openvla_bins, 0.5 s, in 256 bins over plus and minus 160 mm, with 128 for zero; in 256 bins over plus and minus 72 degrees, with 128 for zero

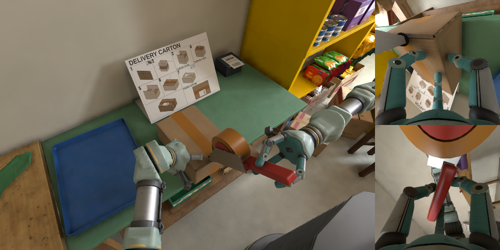R 184 102 487, -86 41 -30, 41 91 8, 48, tips 0 -10 146, 30 16 145, -40 34 146. L -1 110 699, 36 11 92, -46 89 7, 51, tips 0 32 147, 32 -16 147, -29 -15 146. Base. Camera 733, -2 -63 -78

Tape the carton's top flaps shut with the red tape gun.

142 164 143 157 111 141 60 128 128 128 128 128 128 128 128 128 128 128 129 128 128 128 94 128 128 128 125 128 128 128 127 128 128 128 128
